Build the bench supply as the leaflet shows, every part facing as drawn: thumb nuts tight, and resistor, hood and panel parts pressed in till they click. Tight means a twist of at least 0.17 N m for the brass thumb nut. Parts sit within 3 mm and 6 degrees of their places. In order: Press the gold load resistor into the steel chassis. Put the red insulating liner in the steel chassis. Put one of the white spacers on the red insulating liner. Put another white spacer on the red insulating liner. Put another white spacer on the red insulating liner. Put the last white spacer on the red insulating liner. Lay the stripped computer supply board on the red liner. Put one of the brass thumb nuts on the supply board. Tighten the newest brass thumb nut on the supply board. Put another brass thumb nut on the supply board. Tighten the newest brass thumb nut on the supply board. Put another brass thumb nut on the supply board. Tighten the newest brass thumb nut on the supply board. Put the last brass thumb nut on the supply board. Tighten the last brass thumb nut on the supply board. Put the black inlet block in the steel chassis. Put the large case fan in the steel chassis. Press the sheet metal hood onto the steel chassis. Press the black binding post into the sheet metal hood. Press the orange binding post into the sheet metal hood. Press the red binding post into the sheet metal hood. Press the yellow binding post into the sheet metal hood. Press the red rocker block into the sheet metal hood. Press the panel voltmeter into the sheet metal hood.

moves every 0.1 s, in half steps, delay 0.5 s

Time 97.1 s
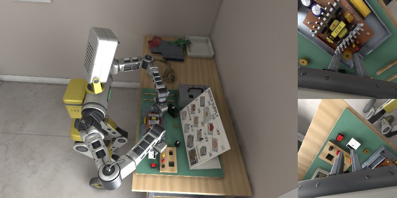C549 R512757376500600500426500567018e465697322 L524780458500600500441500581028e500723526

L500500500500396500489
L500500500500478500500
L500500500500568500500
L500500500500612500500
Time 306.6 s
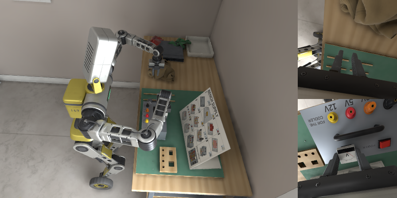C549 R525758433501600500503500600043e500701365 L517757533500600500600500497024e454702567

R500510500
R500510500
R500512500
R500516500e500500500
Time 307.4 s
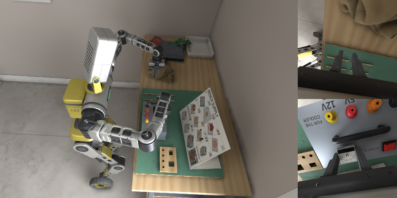C549 R525762433501600500503500600043e500703365 L517757533500600500600500497024e454702567

R500510500
R500502500500500502513
R500500500
hold
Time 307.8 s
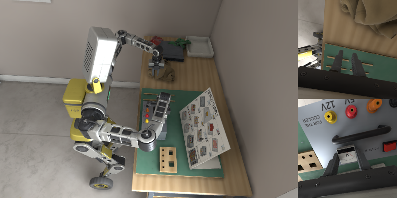C549 R525762433501600500503500600043e500703365 L517757533500600500600500497024e454702567

hold
R500496500
R500484498
R499466494
R490444475
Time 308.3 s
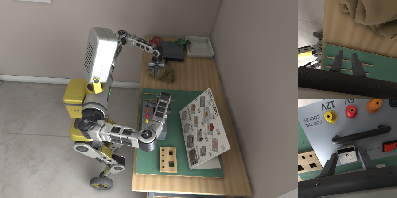C549 R525762433500600500503500600056e500703365 L517757533500600500600500497024e454702567

R480432452
R467442423
R457462402
R455474397
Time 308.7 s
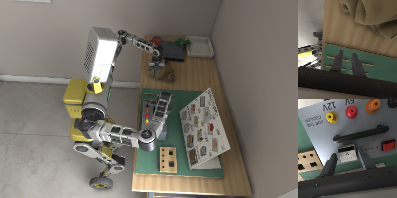C549 R525759432500600500503500600056e500701364 L517757533500600500600500497024e454702567

R459480406
R470486431
R482492456
R492498479
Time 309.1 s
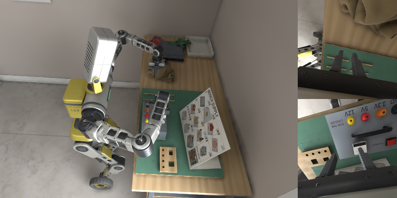C549 R518747417500600500503500600056e492696349 L517757533500600500600500497024e454702567

R497500494
hold
hold
hold
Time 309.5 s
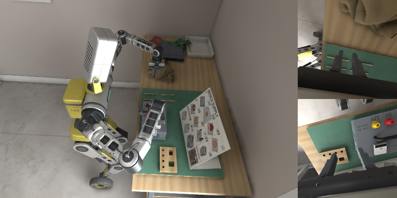C549 R512743401500600500503500600056e483697336 L517757533500600500600500497024e454702567

hold
hold
hold
hold
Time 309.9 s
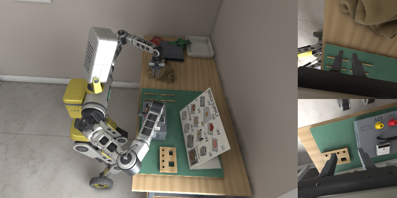C549 R511743401500600500503500600056e482697335 L517757533500600500600500497024e454702567

hold
hold
hold
hold
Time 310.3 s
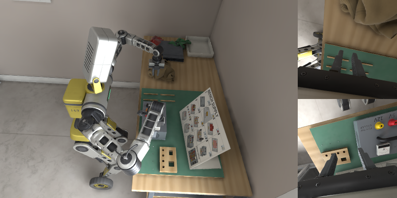C549 R511743401500600500503500600056e482697335 L517757533500600500600500497024e454702567

done
